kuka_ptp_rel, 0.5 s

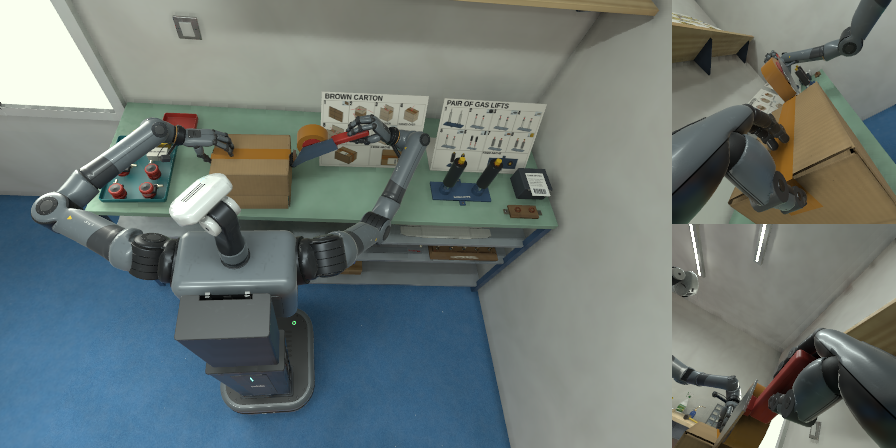R joints 34 39 28 66 142 -105 -48, 534 -328 1140, -10 97 -22, 6 23 97, 16, tips 17 28 123, 25 59 125, 6 61 125, -13 49 119. L joints 50 79 -40 114 131 -50 -47, 530 123 1033, 8 -38 -92, -18 91 -39, 63, tips 17 -7 124, 27 -86 125, 6 -87 124, -16 -86 121. Torso joints 622. Base. Camera -324 -156 2044, 49 -10 -86, -5 -100 8

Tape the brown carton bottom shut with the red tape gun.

R: PTP_REL {A1 -1.11, A2 -0.10, A3 -1.90, A4 5.72, A5 -2.30, A6 2.71, A7 0.79}
R: GRIP(1.1)
L: PTP_REL {A1 -0.14, A2 0.09, A3 0.10, A4 -0.03, A5 0.16, A6 -0.04, A7 -0.19}
L: GRIP(48.4)
L: SET_thumb({thumb_x 0.7, thumb_y -1.0, thumb_z -0.2})
SET_base({forward 0.0, left 0.0, turn_left -0.04})
